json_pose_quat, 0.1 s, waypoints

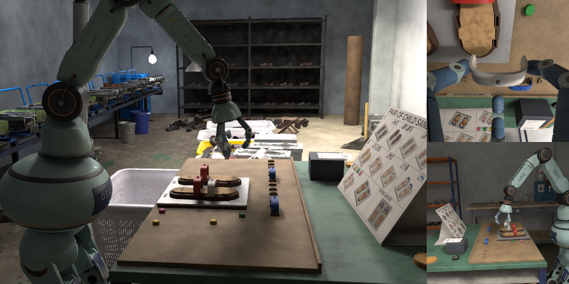R 488 95 993, 23 0 -97, 47 88 11, 68, tips 0 -45 146, 39 25 145, -29 17 144. Base. Camera 593 -1249 1299, -12 97 -21, 99 12 -1
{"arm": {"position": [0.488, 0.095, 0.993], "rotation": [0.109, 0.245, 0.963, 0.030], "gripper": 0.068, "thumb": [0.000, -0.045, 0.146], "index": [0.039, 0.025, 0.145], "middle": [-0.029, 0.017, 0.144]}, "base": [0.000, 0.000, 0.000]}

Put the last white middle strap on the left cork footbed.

{"arm": {"position": [0.464, 0.066, 0.988], "rotation": [0.083, 0.247, 0.965, 0.025], "gripper": 0.053, "thumb": [0.000, -0.036, 0.145], "index": [0.031, 0.015, 0.143]}}
